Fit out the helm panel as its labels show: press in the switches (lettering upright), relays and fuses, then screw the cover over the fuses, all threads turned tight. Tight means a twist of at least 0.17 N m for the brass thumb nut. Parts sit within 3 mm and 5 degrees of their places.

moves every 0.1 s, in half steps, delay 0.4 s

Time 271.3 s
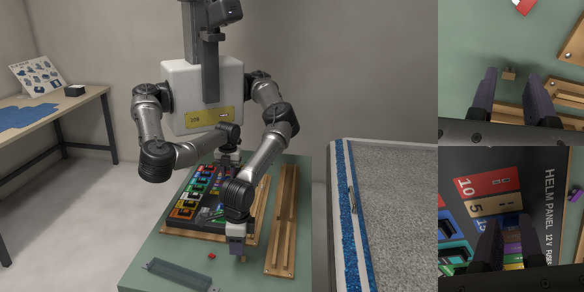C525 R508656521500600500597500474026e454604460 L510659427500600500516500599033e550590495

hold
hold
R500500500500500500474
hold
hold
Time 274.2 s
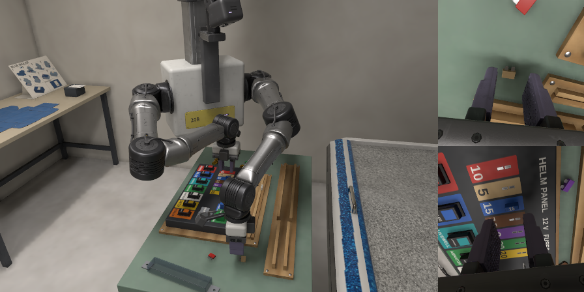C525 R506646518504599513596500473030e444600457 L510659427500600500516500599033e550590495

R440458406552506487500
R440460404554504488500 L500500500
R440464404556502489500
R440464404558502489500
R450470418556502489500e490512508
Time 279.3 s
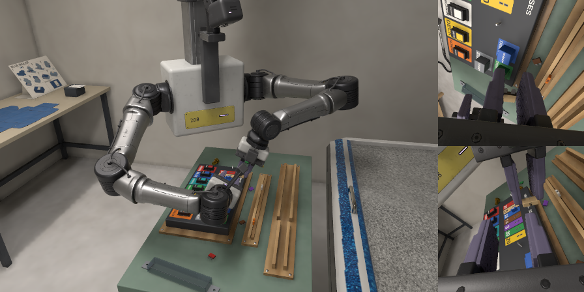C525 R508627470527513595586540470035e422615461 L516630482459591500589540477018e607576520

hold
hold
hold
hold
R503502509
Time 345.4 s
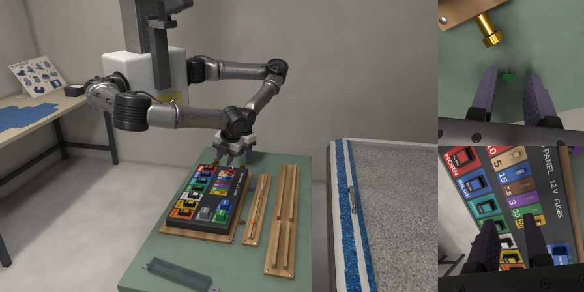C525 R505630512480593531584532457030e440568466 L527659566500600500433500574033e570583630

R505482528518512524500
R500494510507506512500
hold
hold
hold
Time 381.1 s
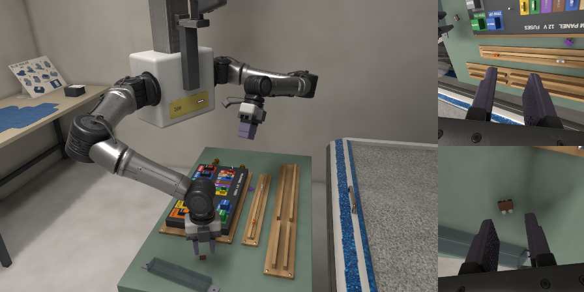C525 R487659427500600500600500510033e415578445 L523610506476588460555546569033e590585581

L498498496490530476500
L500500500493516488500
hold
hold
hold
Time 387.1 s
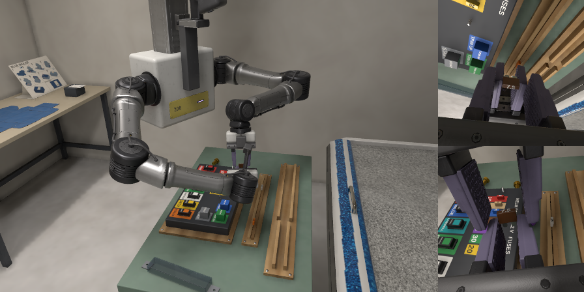C525 R518633490505527596600498495018e438597448 L518627491501596474600498495036e577579560

hold
hold
hold
R500500500500500500515
hold
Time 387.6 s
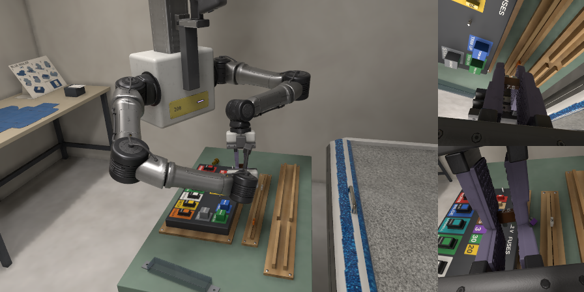C525 R518633490505527596600498495018e438597448 L518627491500596474600498495018e577579560

hold
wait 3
R501498496 L500494500
R499496487 L499480504
R497494479 L495476518506504499500
R498492474 L486484542512510496500
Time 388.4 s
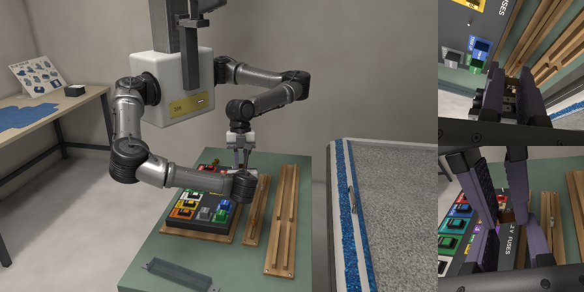C525 R518633490505527596600498495033e438597448 L518627491500596474600498495018e577579560

R499494480 L474514560518514498500
L464556575523516498500
L462588578523516498500
L465600570523516498500
L474594550517514500500
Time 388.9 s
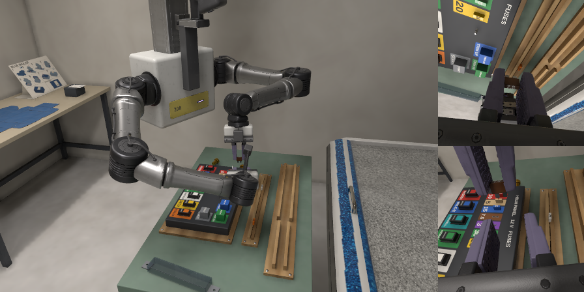C525 R518631485505527596600498495033e437596448 L516624497501598479599497490018e577576560

L484578528512510501500
L494554513507506500500
L499532504
L500516500
hold
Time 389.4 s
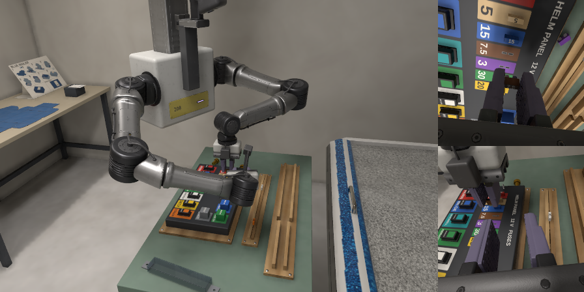C525 R518631485505527596600498495033e438596448 L507647514500600498597500476018e576588559

L500502500
hold
hold
hold
L498504499
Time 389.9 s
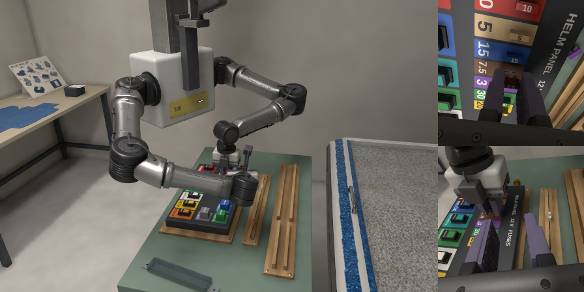C525 R518631485505527596600498495033e438596448 L507654515500600500597500474018e574593559

L498508499503500499500
L498508499
L500506500
L500508500
L500508500
L500508500
L499512502
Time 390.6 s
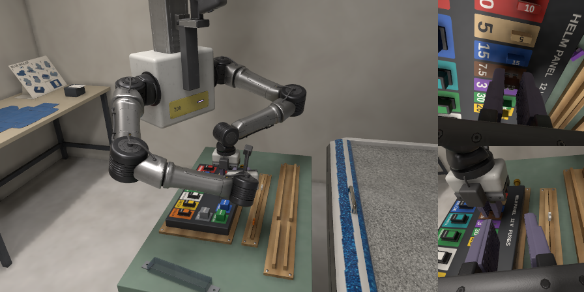C525 R518631485505527596600498495033e438596448 L506655515500600502597500474018e574594558

hold
hold
hold
L500506500
L500502500500500500510
L500500500500500500508
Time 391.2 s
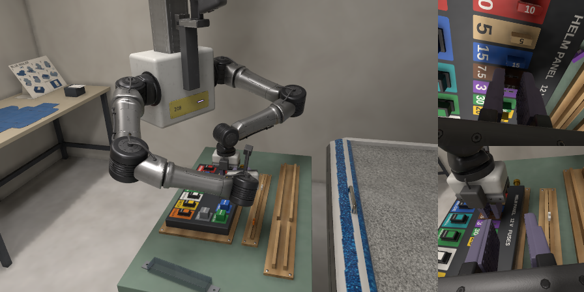C525 R518631485505527596600498495033e438596448 L506656515500600501597500474018e574595558

hold
hold
hold
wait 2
L500492500499500502500
L500484500497500501500
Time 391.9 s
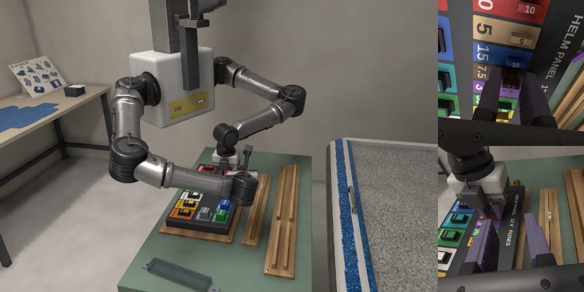C525 R518631485505527596600498495033e438596448 L506656515500600501597500474026e574595558

hold
hold
L498502499500500500474
hold
hold
hold
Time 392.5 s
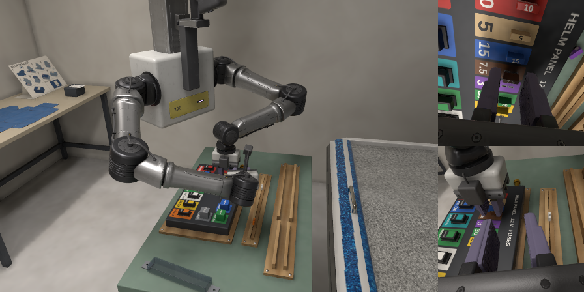C525 R518631485505527596600498495033e438596448 L506654515500600500597500474026e574593559

hold
hold
hold
hold
hold
L500504500
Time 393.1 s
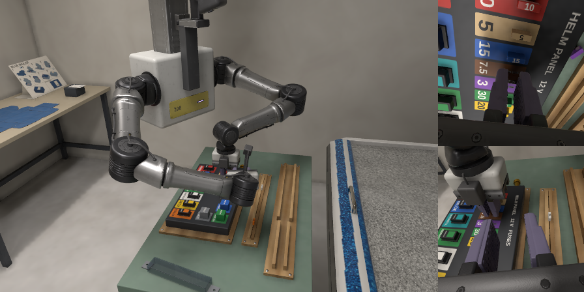C525 R518631485505527596600498495033e438596448 L506654515500600500597500474007e574594559

L502506501
L501510503
L501516503
L501524503
L499530504
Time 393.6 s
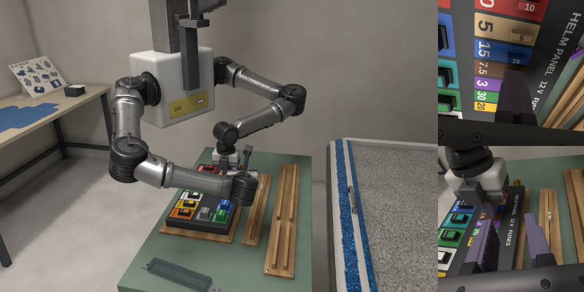C525 R518631485505527596600498495033e438596448 L506655515500600500597500474000e574594559

L500532507
L500532507
hold
L498530506
L499520504
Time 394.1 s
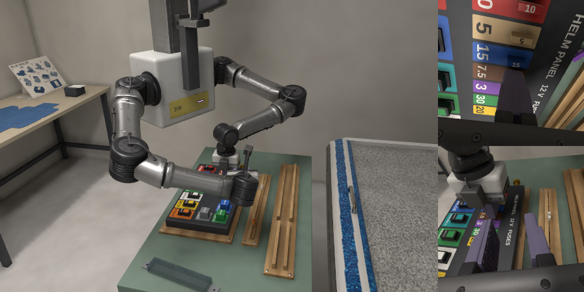C525 R518631485505527596600498495033e438596448 L506656515500600500597500474000e574595559

L499508502
L499506502
hold
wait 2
L499502502
L500498500500500500526
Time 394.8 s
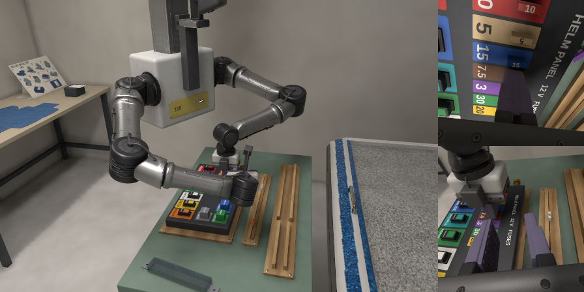C525 R518631485505527596600498495033e438596448 L506656515500600500597500474000e574595559

L500496500
hold
hold
hold
hold
L500502500
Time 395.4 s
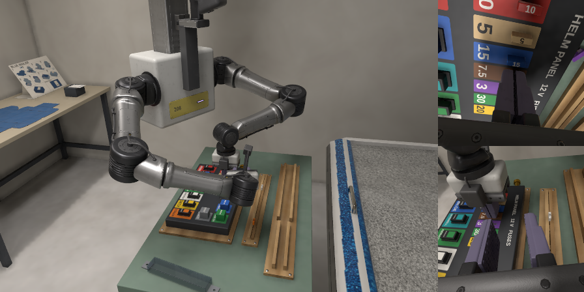C525 R518631485505527596600498495033e437596448 L506656515500600500597500474006e574594559

L500508500
L500512500
L500508500
L500504500
L500502500500500500474
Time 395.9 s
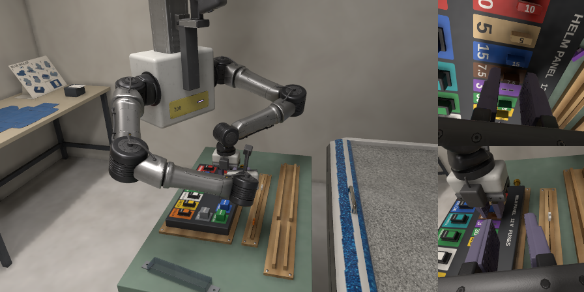C525 R518631485505527596600498495033e438596448 L506656515500600500597500474026e574594559

hold
hold
hold
hold
hold
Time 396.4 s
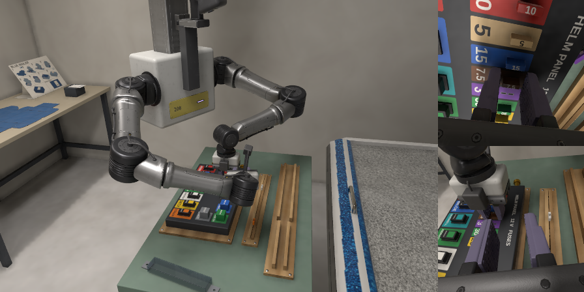C525 R518631485505527596600498495033e438596448 L506658515500600500597500474026e574595559

hold
L500498500
L500496500
hold
hold
L500496500502500501512
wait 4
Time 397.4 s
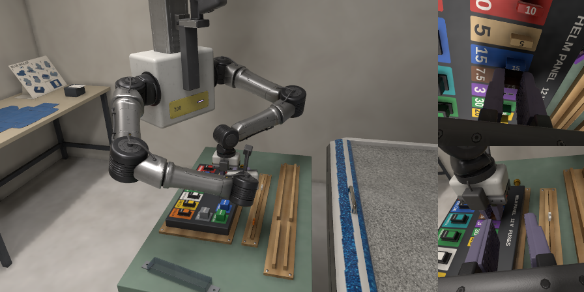C525 R518631485505527596600498495033e438596448 L506658515500600500597500474018e574595559

L500500500
L500492500
L500480500
L503468499501492503500
L507462500503480507500
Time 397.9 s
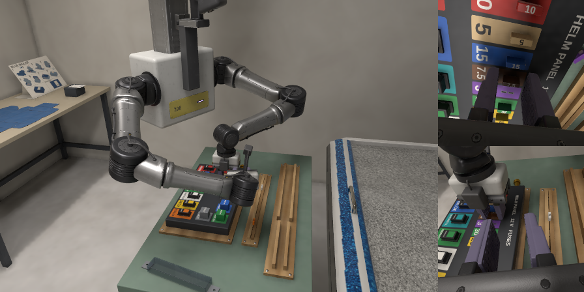C525 R518631485505527596600498495033e438596448 L506657515500600501597500474030e574595559

L520464499507464514503
L536476497513446521500
L550488498518436524500
R500500500 L555496497520434523500
L558502496523434523500
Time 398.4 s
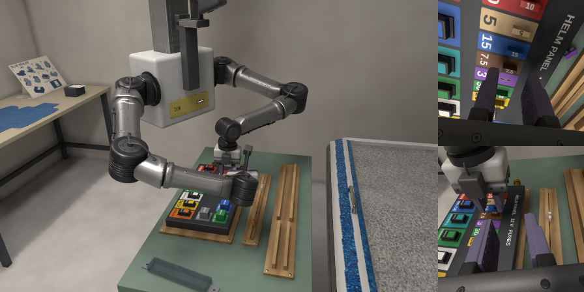C525 R518631485505527596600498495033e438596448 L507650515496600502599504484030e575592560

L558508496527436521500
L557514495531438519500
L554518495534440518500
L549522499536442517500
L542526499539442517500
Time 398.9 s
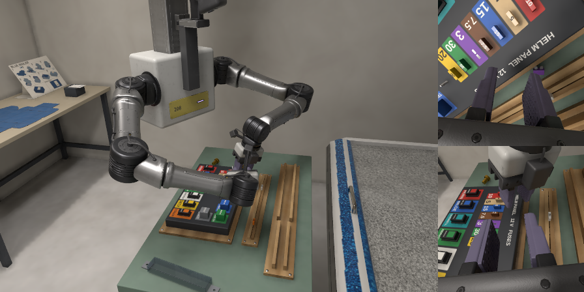C525 R518631485505527596600498495033e437596448 L522648514470595510586522546033e584596573

L525528502537450513500
L507528504528464509500
L494526506517480507500
L489520505508492503500
L491514503
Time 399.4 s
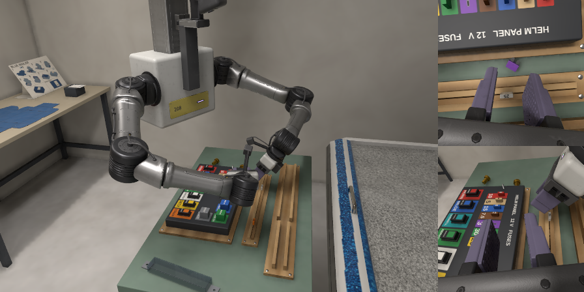C525 R518631485505527596600498495033e437596448 L535653514447583518543509590033e587603582

L494506501
hold
L498500499
hold
L500500500
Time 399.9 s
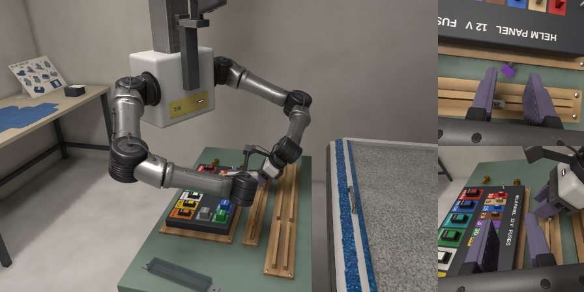C525 R518631485505527596600498495033e437596448 L534659515441578519530499595033e586607583

hold
L496502502501502503500
L488506504503504507500
L479512505505508511500
L473520508504510515500
L476524508504508512500
L488524504503504507500
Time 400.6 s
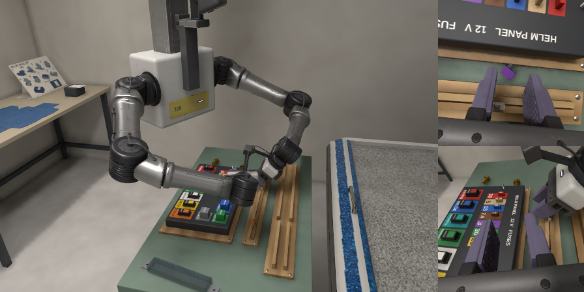C525 R518631485505527596600498495033e437596448 L533659515440578520532500595033e585608582

L496520502
L500516500e498502496
L500510500
hold
hold
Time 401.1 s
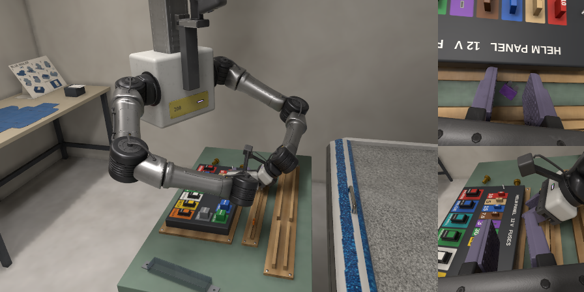C525 R518631485505527596600498495033e437596448 L528665517435571527537500593033e582613580

L500502500500500500467
hold
hold
hold
hold
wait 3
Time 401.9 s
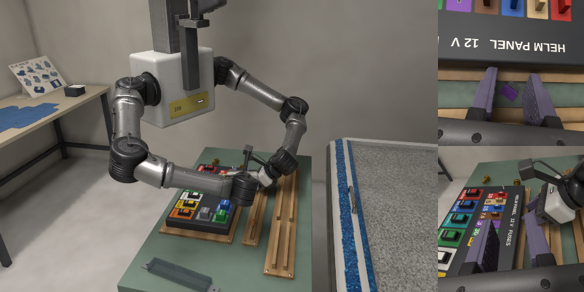C525 R518631485505527596600498495033e437596448 L528666517434571526537500593030e582614580

hold
hold
L499488502
L501472503
L510454510498500496500
L523444523497500491500
